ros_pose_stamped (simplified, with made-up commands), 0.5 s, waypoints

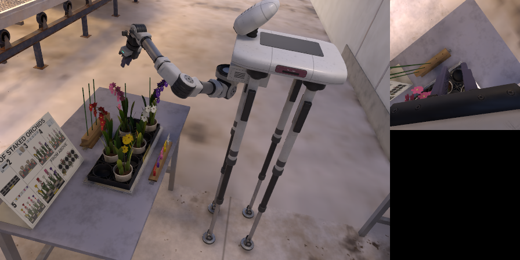R 782 61 382, 37 -17 -91, -40 -92 0, 26. Base. Camera 231 1438 1107, 7 -79 -61, -97 -19 13
pose: {position: {x: 0.7820, y: 0.0610, z: 0.3824}, orientation: {x: 0.958, y: -0.200, z: 0.203, w: 0.044}}
gripper: {position: 0.0261}
base: {forward: 0.0000, left: 0.0000, turn_left: 0.000}

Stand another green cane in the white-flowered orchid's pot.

pose: {position: {x: 0.7812, y: 0.0633, z: 0.3821}, orientation: {x: 0.958, y: -0.198, z: 0.203, w: 0.043}}
base: {forward: -0.0009, left: 0.0584, turn_left: 0.000}
